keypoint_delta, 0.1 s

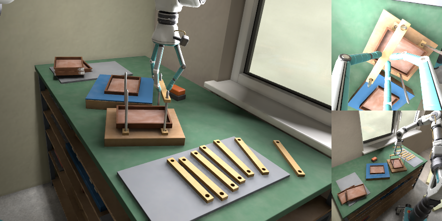R 15 335 848, -1 100 0, -99 -1 -15, 18, tips 0 -20 199, 10 9 198, -9 9 198. Base. Camera 1290, 4 44 90, 100 -8 0

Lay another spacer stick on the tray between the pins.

R500544500486499497515499502t500510497i498494499m503494499 B500500500
